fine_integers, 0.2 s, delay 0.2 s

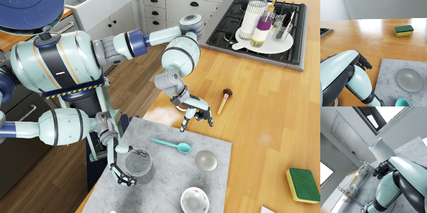R 543 213 974, 55 80 -24, 82 -57 0, 77, tips 15 2 125, 21 93 126, 4 94 125, -12 92 122. L 468 457 985, 36 -10 -93, -7 -99 8, 70, tips 15 12 123, 15 -101 125, 7 -44 74, -10 -40 65. Camera 770 257 1550, -61 13 -78, 28 96 -6
54278,21338,97421,-18700,-9770,-14586,7707,1533,159,12477,2142,9316,12568,423,9416,12535,-1231,9214,12183,46772,45681,98483,30020,-766,5562,6992,1471,1245,12287,1496,-10127,12508,666,-4367,7355,-969,-4003,6496

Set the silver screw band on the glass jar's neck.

54267,21327,97434,-18687,-9761,-14601,6205,1628,3538,12167,2001,7644,12676,382,8458,12526,-1267,8656,12137,36400,46341,100060,30655,4433,1899,6961,1476,1253,12317,1494,-10496,12342,667,-4373,7399,-971,-3988,6508
